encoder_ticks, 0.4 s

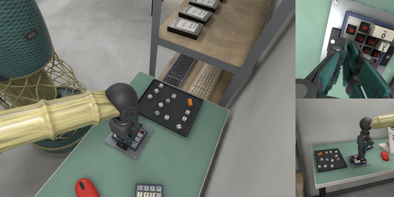R joints 109 44 63 103 100 74 -119, 750 -205 50, 1 0 -100, 11 99 0, 6. Torso joints 542. Camera 905 -425 658, -21 55 -81, 92 40 3
3288,2550,2769,3220,3188,2895,694,6,542

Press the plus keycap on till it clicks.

3294,2552,2772,3222,3197,2901,691,24,541
